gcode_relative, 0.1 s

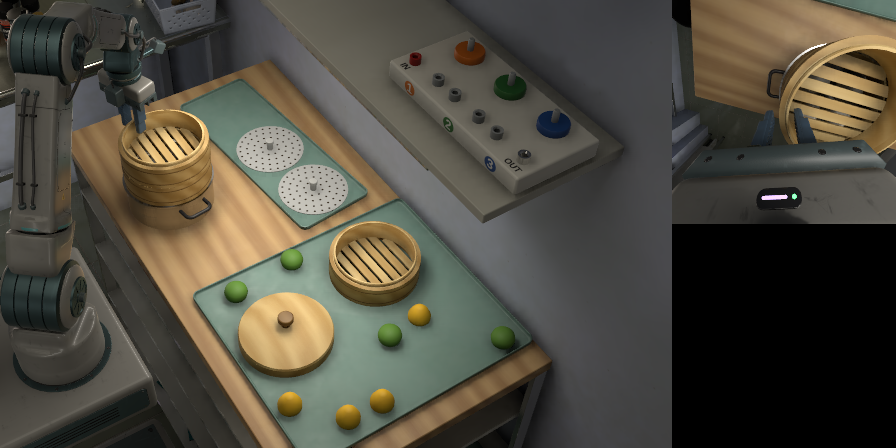R 382 407 173, 0 1 -100, 38 -92 -1, 28. Base. Camera -54 -1014 1442, 37 56 -74, 85 -53 2

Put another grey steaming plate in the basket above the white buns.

G91 G1 X12.0 Y-2.4 Z12.9
